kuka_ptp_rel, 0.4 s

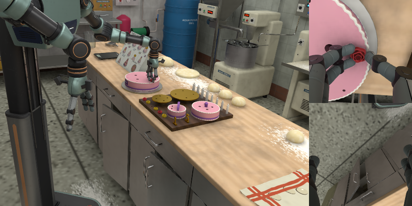R joints -28 119 130 -88 51 137, 358 -361 266, 0 0 -100, 0 100 0, 126, tips 0 -75 146, 12 74 147, -12 74 147. L joints 2 51 74 50 -83 119, 402 580 82, -2 3 -100, 65 -76 -3, 13, tips 0 15 145, 12 -16 146, -12 -15 146. Torso joints 928. Base. Camera 766 -1165 727, -17 89 -41, 97 22 6

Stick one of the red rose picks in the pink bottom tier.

R: PTP_REL {A1 0.48, A2 -1.28, A3 0.19, A4 -0.73, A5 1.07, A6 0.01}
L: PTP_REL {A1 -0.99, A2 1.16, A3 1.32, A4 1.40, A5 0.09, A6 0.77}
L: GRIP(20.0)
L: SET_thumb({thumb_x 0.0, thumb_y 19.1, thumb_z 6.6})
L: SET_index({index_x 0.0, index_y -16.8, index_z 5.0})
L: SET_middle({middle_x 0.0, middle_y -15.3, middle_z 4.6})
